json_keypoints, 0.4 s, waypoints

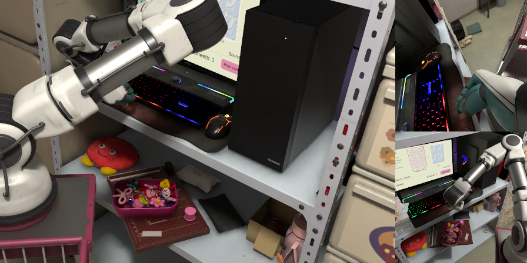R 648 -350 920, 66 -48 -58, -74 -28 -61, 0, tips 15 38 124, 16 56 125, 7 45 63, -10 43 55. Camera -472 -325 1518, 83 -17 -54, -15 -99 7
{"arm": {"points": [568.4, -293.1, 989.8, 655.2, -347.4, 926.5, 640.4, -353.1, 914.3], "thumb": [15.1, 38.5, 123.8], "index": [16.2, 55.5, 124.8], "middle": [6.6, 45.1, 62.8], "ring": [-10.1, 43.4, 55.4]}}

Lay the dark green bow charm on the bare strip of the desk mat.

{"arm": {"points": [567.3, -318.1, 951.2, 659.0, -374.7, 897.5, 645.5, -380.4, 883.9], "thumb": [17.3, 45.5, 121.7], "index": [17.1, 50.5, 122.5], "middle": [6.6, 45.2, 62.9]}}
